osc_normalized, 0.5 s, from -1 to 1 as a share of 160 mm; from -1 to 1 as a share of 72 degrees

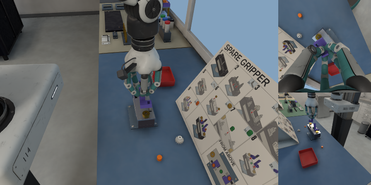R 399 198 172, 0 0 -100, -4 100 0, 6, tips 0 -8 146, 15 -5 147, 7 11 147, -7 10 147, -13 -5 147. Camera 364 -261 548, 4 77 -64, 100 -6 0

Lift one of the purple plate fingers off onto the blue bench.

[-0.158, -0.491, -0.354, 0.001, -0.002, -0.246, 1.00, 0.000, 0.000, 0.000, -0.003, 0.002, -0.006, 0.000, 0.000, 0.000, -0.008, -0.005, 0.000, 0.000, 0.000, 0.000]
